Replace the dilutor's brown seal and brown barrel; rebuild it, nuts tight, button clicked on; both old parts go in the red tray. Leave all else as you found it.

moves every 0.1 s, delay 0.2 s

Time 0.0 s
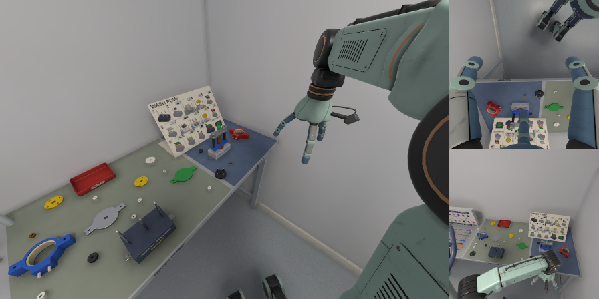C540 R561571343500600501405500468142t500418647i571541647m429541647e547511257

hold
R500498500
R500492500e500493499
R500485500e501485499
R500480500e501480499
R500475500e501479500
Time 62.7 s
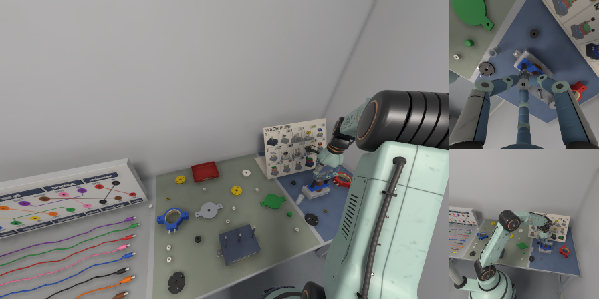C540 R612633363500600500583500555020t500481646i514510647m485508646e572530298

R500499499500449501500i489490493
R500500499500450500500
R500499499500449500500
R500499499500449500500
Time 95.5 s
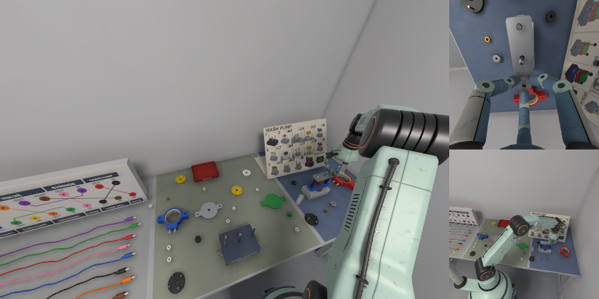C540 R633634370500600500508500600020t500482646i516509646m485509646e585541305

R501499500500445500500m510493494
R501499500500444500500
R500499500500444501500
R500499500500445501500
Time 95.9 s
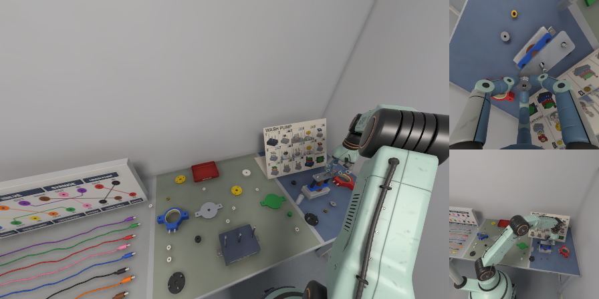C540 R633634370500600500432500573020t500483646i516509646m484509646e585540305

R501499500501445500500
R500499500501445500500
R500499501500445500500
R500499501500445500500
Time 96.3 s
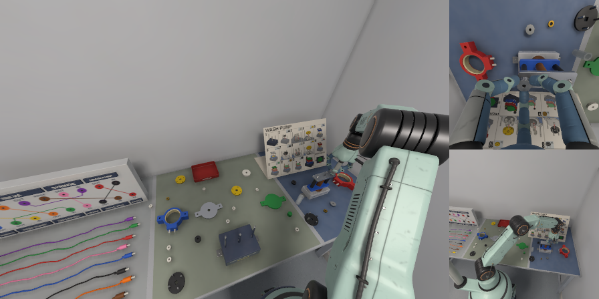C540 R633634370500600500400500509020t500483646i515510646m484509646e585540305

R500499500500448500500
R500499500500467500500
R499500500500487500500
hold
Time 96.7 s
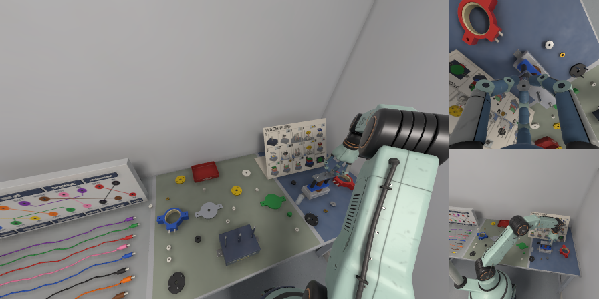C540 R633634370500600500422500438020t500483646i515509646m484509646e585540305

hold
R500499500500501500500t500507497i493495496m509495496
R500499500500505500500t500502499i497498499m503498499
R500498500500524500500t500499500i501501500m499500500
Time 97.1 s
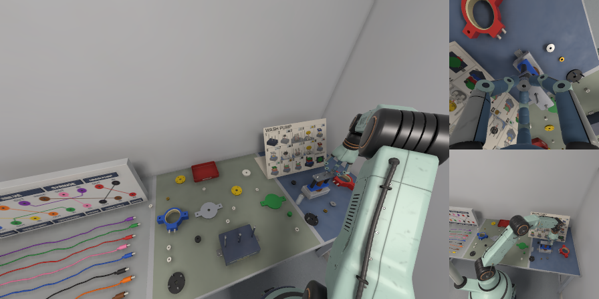C540 R633634370500600500425500434020t500482646i515509646m484509646e584540305

R500497500500544500500t500497500i502502500m497501500
R500496500500554500500
R500497500500555500500
R500499500500556500500t500499500i501500500
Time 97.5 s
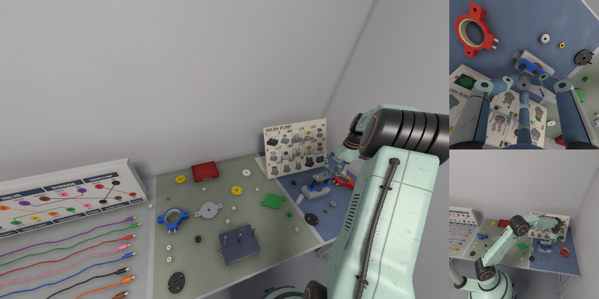C540 R633632370500600500401500483025t500480646i517511646m482510646e584540305

R500500500500556500500t500498500i502500500m500501500
R500500500499557500500m499501500
R500500500499556500500i502500501m499501501
R500500500500555500500
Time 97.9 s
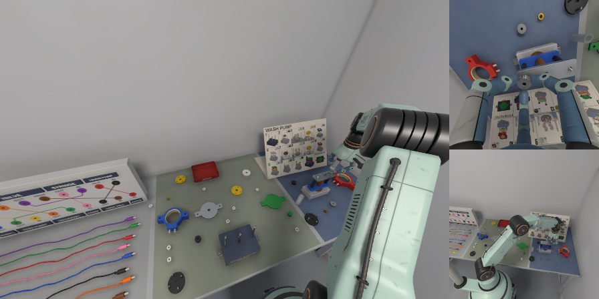C540 R633632370500600500422500563028t500478646i519511646m481511646e584540305

R500500500500556499500
R500500500500556500500
R500500500500555500500
R500500500500556500500
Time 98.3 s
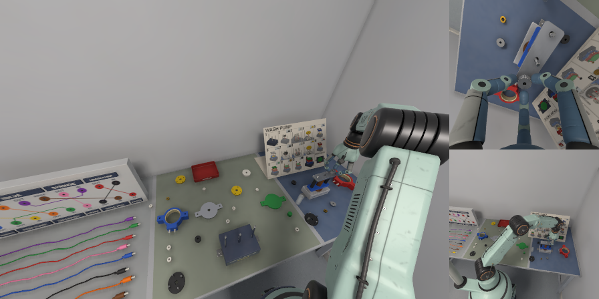C540 R633632370500600500483500599030t500477646i520511647m480511647e584540305

R500500500500556500500
R500500500500556500500
R500500500500555500500
R500500500500556500500
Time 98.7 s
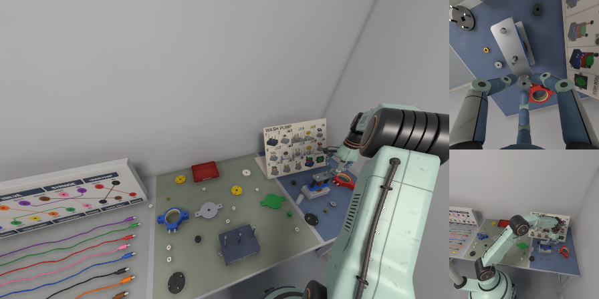C540 R633632370500600500562500579030t500477646i520511647m480511647e584540304

R500500500499555500500
R500501500499555500500
R500502500500556499500
R500503500500556499500
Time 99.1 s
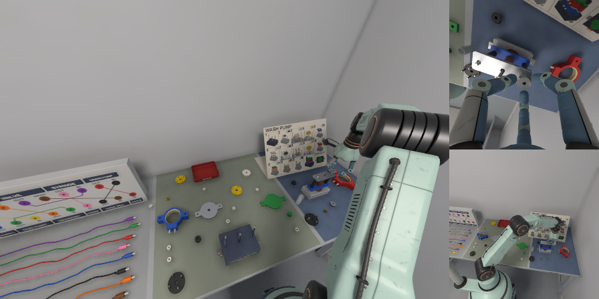C540 R633632370500600500600500497030t500477646i520511647m480511647e585540305

R500503500500552500500
R500502500500533500500
hold
hold
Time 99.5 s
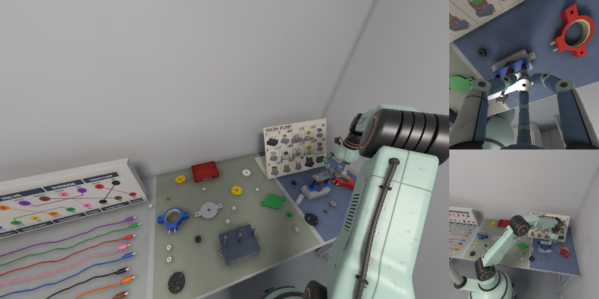C540 R633633370500600500576500436030t500477646i520511647m480511647e585540305

R500500500500500500500
hold
Rt500504501i495498500m505497500
R500500500500499500500
Rt500504500i495497500m505497500
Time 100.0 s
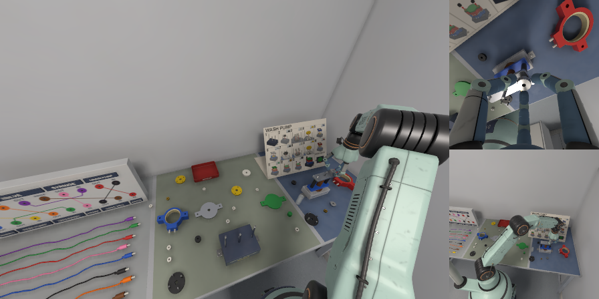C540 R633633370500600500573500432029t500478646i519511647m480511647e585540305

R500500500500497500500t500500499i495497500m505497500
R500500500500491500500t500504498i496498498m504498498
R500500500500474500500t500508497i492495495m508495495
R500500500500456500500t500512496i488493493m513494493
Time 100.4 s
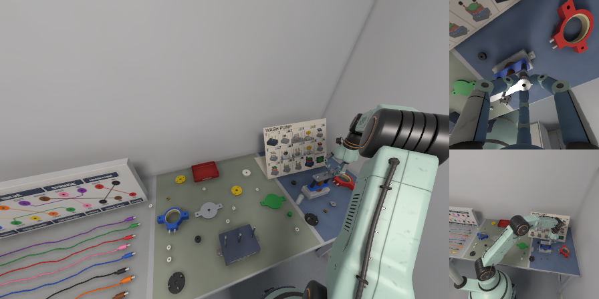C540 R633633370500600500576500435022t500480647i516509648m484509648e585540305

R500500500500447500500t500511496i488491493m514494493
R500499500500445501500
R500499500500445501500m514495493
R500499500500445500500
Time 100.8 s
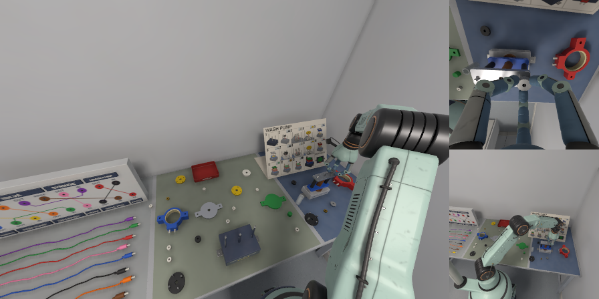C540 R633633370500600500600500494020t500482646i515510647m484508647e585540305

R500499500501445500500
R500499500500445500500
R500499500500445500500
R500500500500446501500
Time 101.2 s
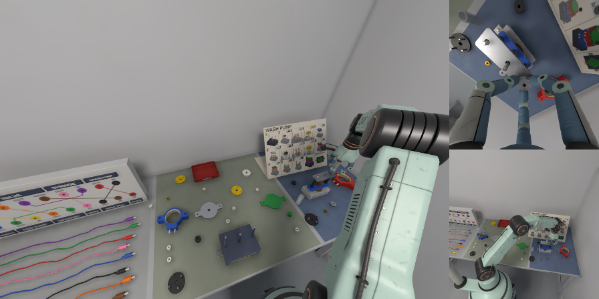C540 R633633370500600500564500577020t500482646i515510647m485508646e584540305

R500499500500445501500
R500499500500445500500
R500499500500445500500
R500499500500446500500
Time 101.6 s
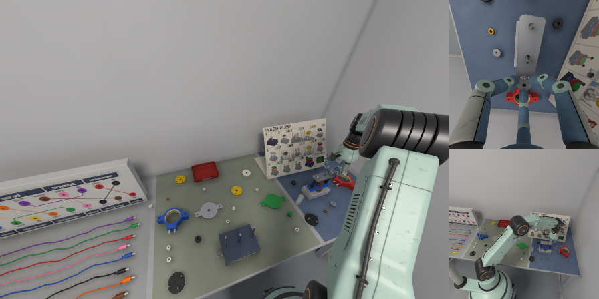C540 R633633370500600500498500600020t500482646i515510647m485508646e585541305

R500500500500446500500t500509496i489490493m514496493
R500499500500445500500
R500499499500445501500
R500499499500445501500
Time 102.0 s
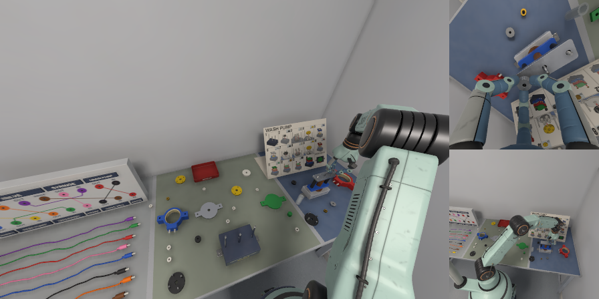C540 R633633370500600500419500559020t500482646i516510647m485509646e585541305

R500499499500445500500
R499499499501445500500
R500500499500445500500
R500500499500448500500
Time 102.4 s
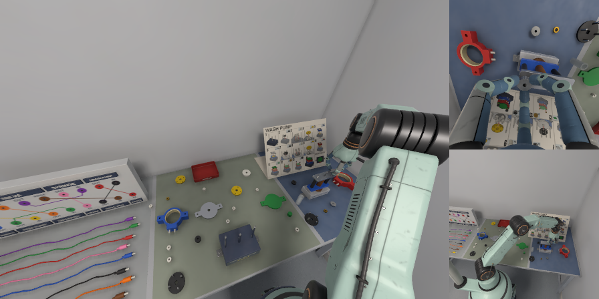C540 R633633370500600500400500492020t500482646i516509647m486509646e585540305

R500499499500467500500
R500498499500489500500i487492493m512495495
hold
hold
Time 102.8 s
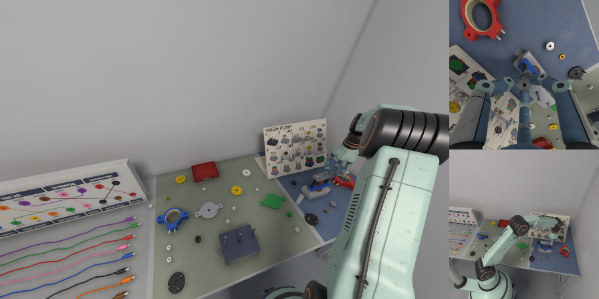C540 R633633370500600500423500437020t500482646i516509647m486509646e584540305

hold
R501488499500505500500
R503479498500511500500
R511484492500521500500
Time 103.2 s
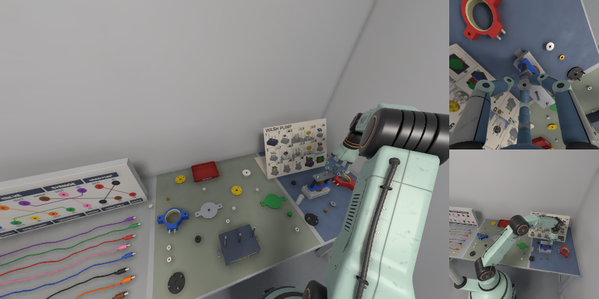C540 R633631370500600500421500439020t500482646i516509647m486509646e584540304

R519495487500531500500
R525510484500540500500
R527521481499547500500
R526529481499550500500
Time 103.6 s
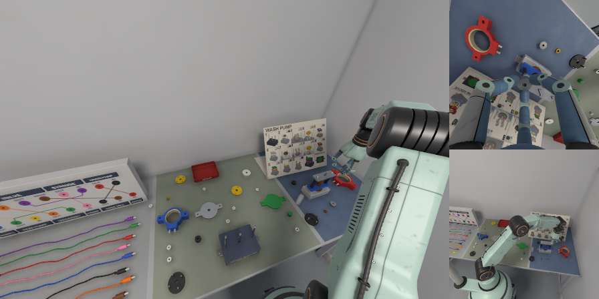C540 R639627366500600501405500470020t500482646i516509647m486509646e586538302

R524532483500550499500
R522535485500550499500
R518537487500550499500
R515539490500550499500
